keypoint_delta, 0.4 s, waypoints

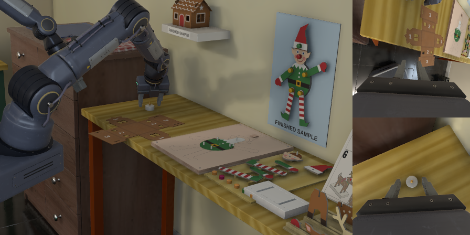R -80 601 1962, -12 85 51, 97 -1 24, 58. L -307 507 1811, 52 84 -15, 57 -47 -68, 28. Base. Camera 629, 1 32 95, 100 -3 0

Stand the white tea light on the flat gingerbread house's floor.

R500508500501500500501500498 L501499500498502500498502500 B500500500
